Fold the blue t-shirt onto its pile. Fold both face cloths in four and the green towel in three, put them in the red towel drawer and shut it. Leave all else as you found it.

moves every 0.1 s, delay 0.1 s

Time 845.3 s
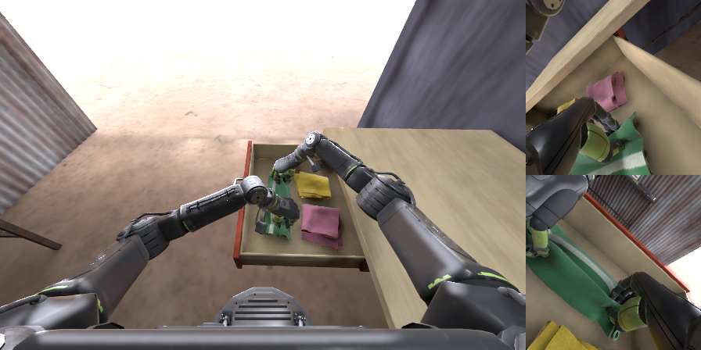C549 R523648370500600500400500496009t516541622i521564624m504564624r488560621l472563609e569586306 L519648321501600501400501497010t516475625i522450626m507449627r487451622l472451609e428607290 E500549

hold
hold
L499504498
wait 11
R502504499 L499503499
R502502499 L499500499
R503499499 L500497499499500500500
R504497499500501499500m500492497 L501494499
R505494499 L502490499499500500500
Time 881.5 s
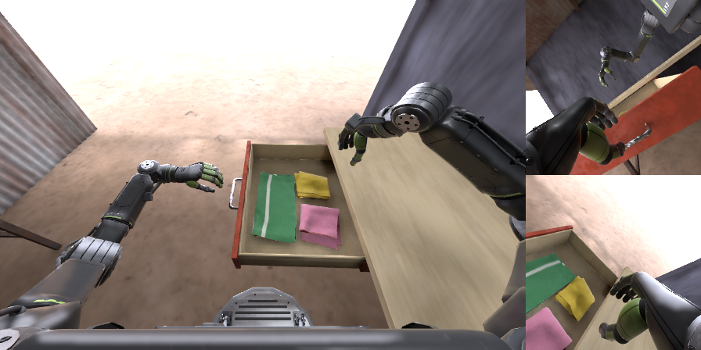C549 R562591349509600500488501599050t515514624i521578625m504580626r487578621l473580609e618568280 L456626346571571498429571501034t515478625i521429625m504429626r488428622l473426609e404606277 E500549

R484515506501503493500t500504500i500495500m500495500r500495500l500495500
R484515506501503493500t500504500i500495500m500495500r500495500l500495500
R485516506501503493500t500504500i500496500m500495500r500495500l500495500e484504517
R485516506501503493500t500504500i500496500m500495500r500495500l500495500
R486516506500504493500t500504500i500496500m500494500r500496500l500495500
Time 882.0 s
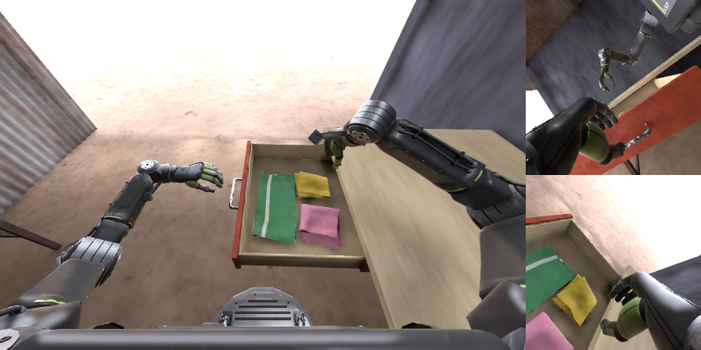C549 R555599353520598500494501600038t515519624i521571625m504572626r487571621l473573609e610571289 L456626346571571498429571501034t515478625i521429625m504429626r488428622l473426609e404606277 E500549

R486517505500503493500t500504500i500496500m500494500r500496500l500495500
R488519505501502494500t500504500i500496500m500494500r500496500l500495500
R491520504501502494500t500504500i500496500m500494500r500496500l500495500
R493521504501502493500t500504500i500496500m500494500r500496500l500495500
R494521504501502493500t500505500i500496500m500494500r500496500l500495500
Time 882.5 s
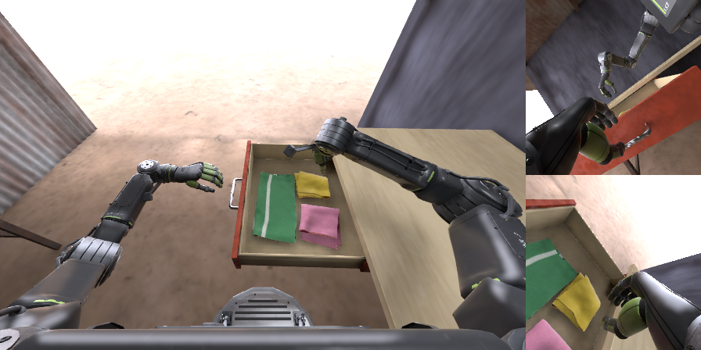C549 R550610356533595499499501600024t515525624i521565625m504563626r487565621l472565609e600576296 L456626346571571498429571501034t515478625i521429625m504429626r488428622l473426609e405606277 E500549

R495522504501502493500t500505500i500496500m500494500r500496500l500495500
R496522503501502493500t500505500i500495500m500494500r500496500l500495500
R499521502501501495500t500505500i500495500r500496500
R503520501501501497500t500505500i500495500r500496500
R506520500t499505500i500496500r500496500
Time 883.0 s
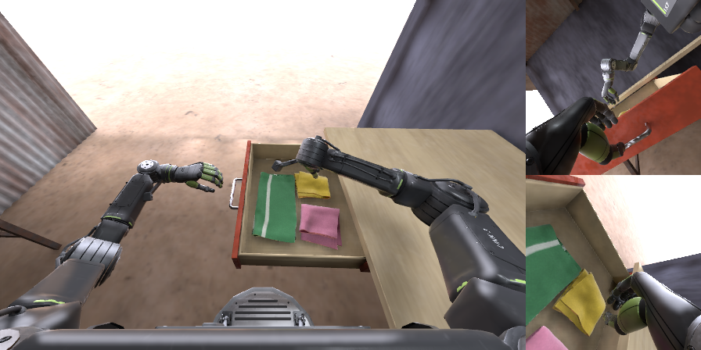C549 R549622358543590499502500600009t516533624i521558625m504555626r487559621l472558609e595581297 L456626346571571498429571501034t515478625i521429625m504429626r488428622l473426609e405606277 E500549

R509521500500500500500t499505500e505505494
R510520499t500503499m500500499e507504493
R510520499t501507498i500496499m500498499e506506493
R511520499t500501500i500499500m500501500e505507493
R510519499i500501500e505506493
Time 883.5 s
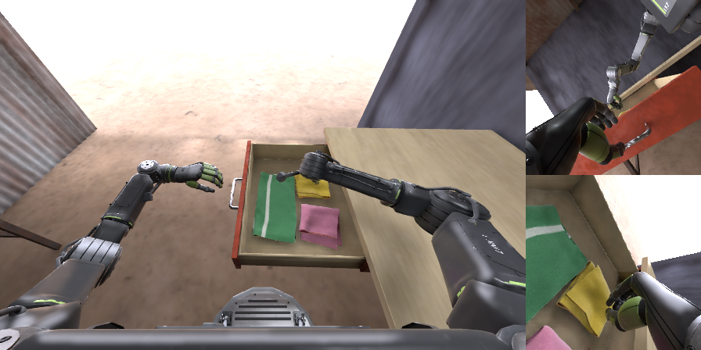C549 R554634358543590499502500600000t515540623i521554625m504554625r487556621l472558609e598585294 L456626346571571498429571501034t515478625i521429625m504429626r488428622l473426609e405606277 E500549

R509517499
R508515499
R506511499
R504506499
R502503499
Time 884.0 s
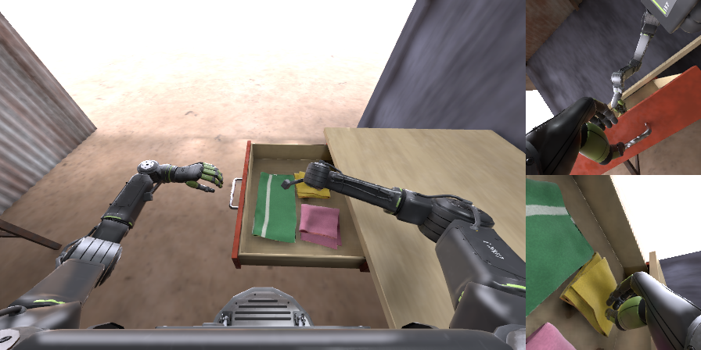C549 R558642358543590499502500600003t515538624i521556625m504556625r487556621l472558609e599587291 L456626346571571498429571501034t515478625i521429625m504429626r488428622l473426609e405606277 E500549

hold
hold
hold
R502502500
R504505501
R505506501
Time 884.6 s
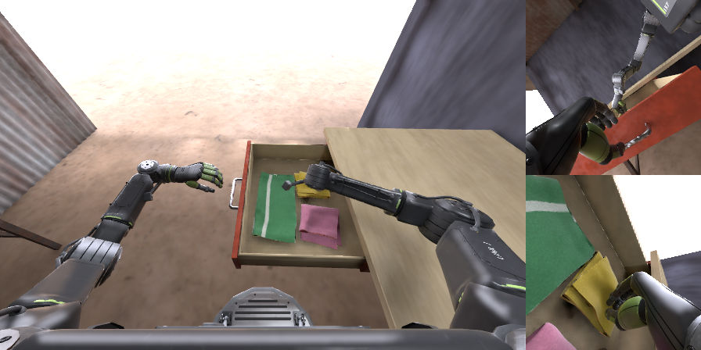C549 R559644358543590499502500600003t515538624i521556625m504556625r487556621l472558609e600588290 L456626346571571498429571501034t515478625i521429625m504429626r488428622l473426609e405606277 E500549

R504505501500499501500
hold
hold
R500499499
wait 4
R501499499
hold
hold
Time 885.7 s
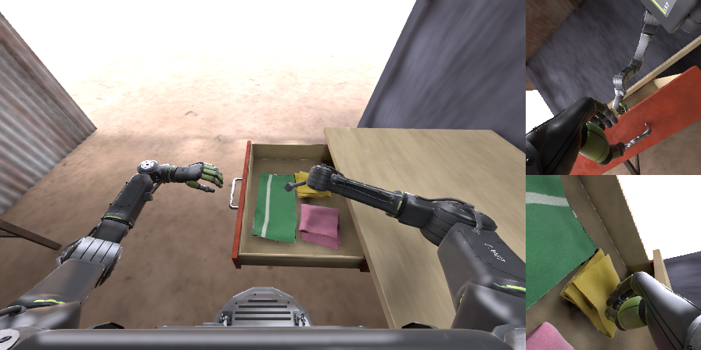C549 R560645358542591499501500600003t515538624i521556625m504556625r487556621l472558609e600588290 L456626346571571498429571501034t515478625i521429625m504429626r488428622l473426609e405606277 E500549

hold
R501500500
R501501500
R501501499
R501501499
R501501499
R502502499
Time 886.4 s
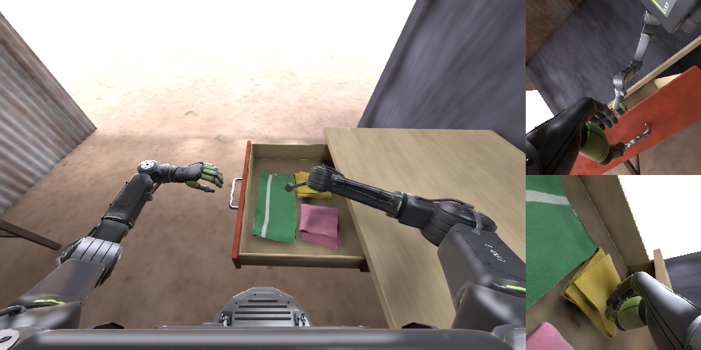C549 R560646358542591499501500600003t515538624i521556625m504556625r487556621l472558609e600588289 L456626346571571498429571501034t515478625i521429625m504429626r488428622l473426609e405606277 E500549

hold
R502501499
R501501499
R501501499i500499501
R501501499
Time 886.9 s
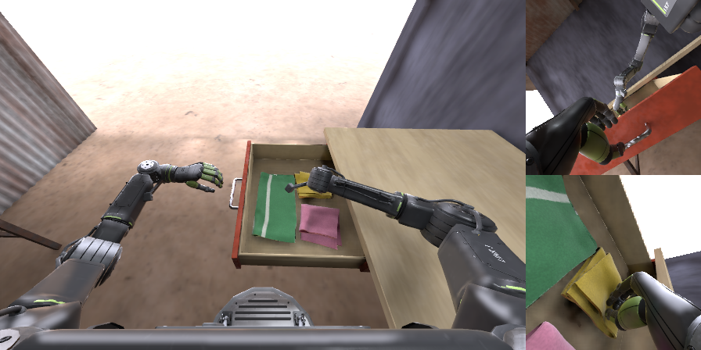C549 R561647358542591499501500600003t515538624i521555625m504556625r487556621l472558609e601588289 L456626346571571498429571501034t515478625i521429625m504429626r488428622l473426609e405606277 E500549

hold
hold
Rt500501500
R501501497i500501499
R501501495
R501501494
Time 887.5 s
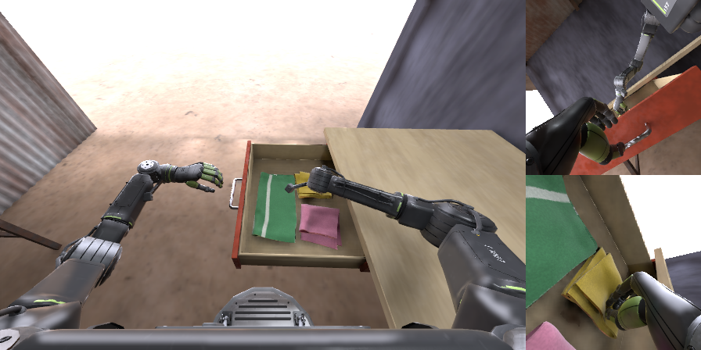C549 R561647358542591500501500600002t515539624i521555625m504556625r487556621l472558609e601589289 L456626346571571498429571501034t515478625i521429625m504429626r488428622l473426609e405606277 E500549

R501501494
R500501494
R500501494t500499501
R500501494
R500501494t501498501
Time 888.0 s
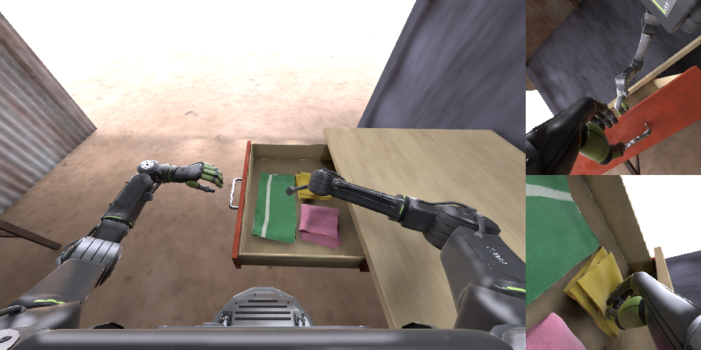C549 R561647356542591500501500600002t515539625i521556625m504556625r487556621l472558609e602589288 L456626346571571498429571501034t515478625i521429625m504429626r488428622l473426609e405606277 E500549

R500501494
R501501494t501498500
R501502494i501499500
R500502494
R500501494
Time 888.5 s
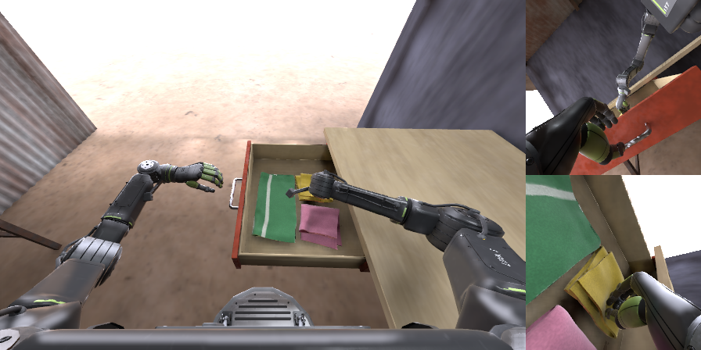C549 R561647354542591500501500600002t515539624i521556625m504556625r487556621l472558609e603589287 L456626346571571498429571501034t515478625i521429625m504429626r488428622l473426609e405606277 E500549

R500502494i500498500
R500502493
R500502493
hold
Rt500499500
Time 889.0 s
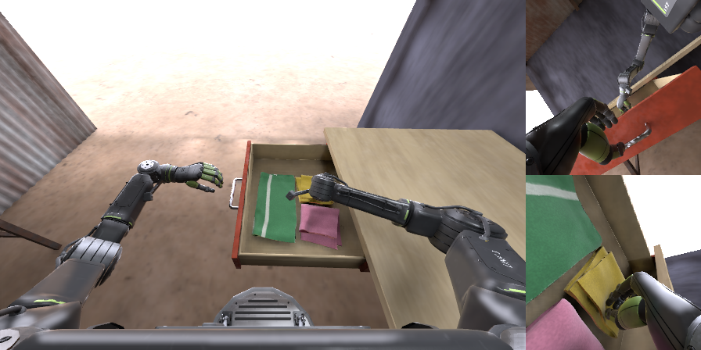C549 R561647351542591500501499600002t515538625i522555626m504556625r487556621l472558609e604589286 L456626346571571498429571501034t515478625i521429625m504429626r488428622l473426609e405606277 E500549

hold
Ri499499500
R500499499500500500500i499499499
R499497499
R497494498i500500499
R494489498
R492484499
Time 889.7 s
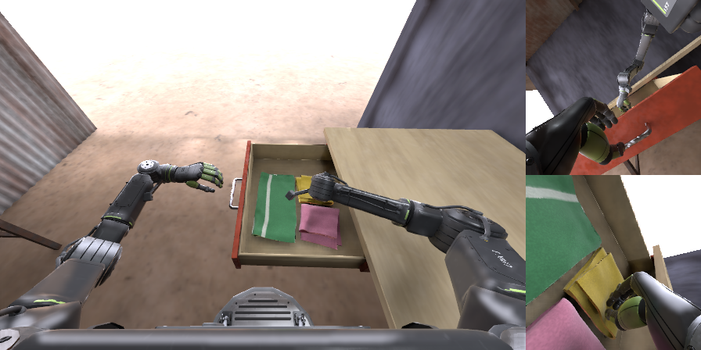C549 R560645351542591500502500600003t515538624i521554625m504556625r487556621l472558609e603589286 L456626346571571498429571501034t515478625i521429625m504429626r488428622l473426609e405606277 E500549

R490479499t500501500i500501501
R489476499
R490475499
R490475499
R489475500
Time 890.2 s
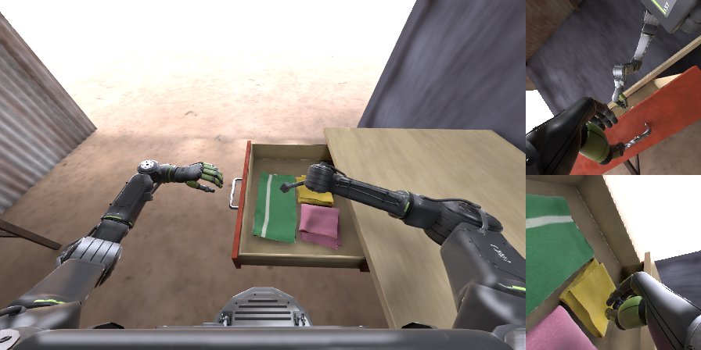C549 R554633351542591500502499600002t515538624i521555626m504556625r487556621l472558609e601586290 L456626346571571498429571501034t515478625i521429625m504429626r488428622l473426609e405606277 E500549

R489475500
R490475499e493489511
R491475499
R494474499499500502500
R497474499499499504500
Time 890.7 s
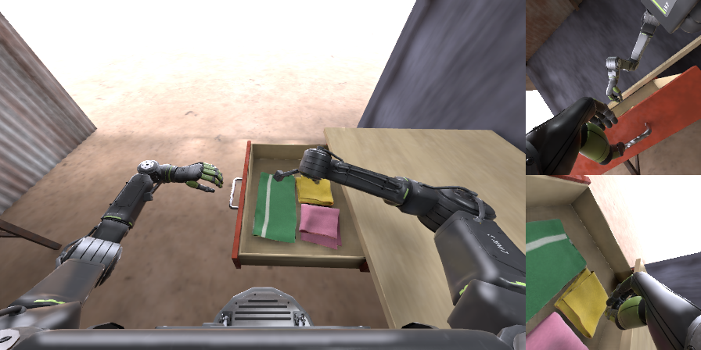C549 R549618351540592499501500600002t515538624i521555626m504556625r487556621l472558609e598581295 L456627346571571498429571501034t515478625i521429625m504429626r488428622l473426609e405606277 E500549

R501474498499498506500
R504473498499498508500
R506473498499499508500
R506473498499498508500
R508474497500497509500
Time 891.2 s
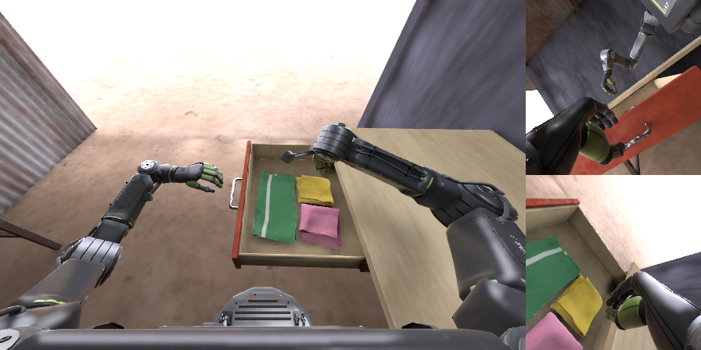C549 R550604350526596499497502600002t515539624i521555626m504556625r487556621l472558609e603576293 L456626346571571498429571501034t515478625i521429625m504429626r488428622l473426609e405606277 E500549

R511476497500497509500
R514477495499497508500
R517478495499496509500e521488483
R517479495499495509500
R517479494499496509500
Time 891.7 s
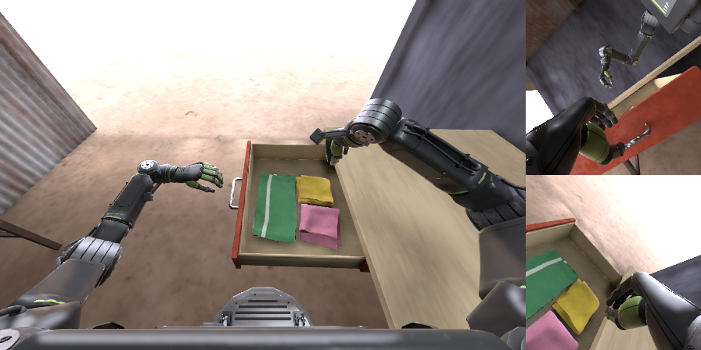C549 R557592348510599499489502599002t515539624i521555626m504556625r487556621l472558609e614571285 L456626346571571498429571501034t515478625i521429625m504429626r488428622l473426609e404606277 E500549

R515481494500497508500
R512484496500497506500
R509488497500497505500 L500499500
R507491497500498504500
hold
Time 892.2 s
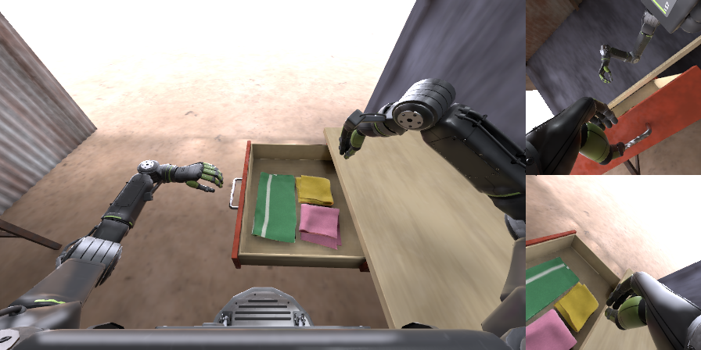C549 R563586346500600500484500599002t515539624i521555626m504556625r487556621l472558609e620568278 L456626346571571498429571501034t515478625i521429625m504429626r488428622l473426609e405606277 E500549

R501498499
hold
hold
L501500499
L503502499
L505505498
